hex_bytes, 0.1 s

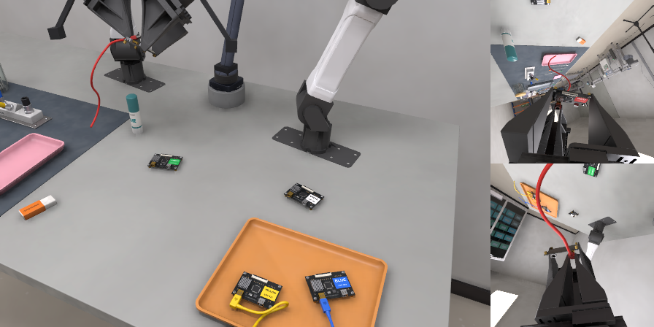R -221 264 744, 77 53 -35, 5 50 86, 10. L -167 278 710, -77 57 -28, -5 -50 -87, 65. Camera 531, 0 61 80, 100 0 0

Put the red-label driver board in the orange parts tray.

82E7FC8158097E97F2FFF80E8047FF7FD80E801487
